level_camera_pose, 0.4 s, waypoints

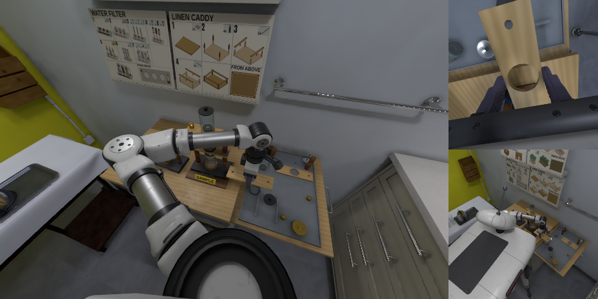R 107 527 341, 1 100 0, -32 0 -95, 58. Base. Head 4 47. Camera 674, 0 73 68, 100 0 0
R527632335501600500468500405058 B500500500 E500500

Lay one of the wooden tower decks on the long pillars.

R488623335501600500466500406052
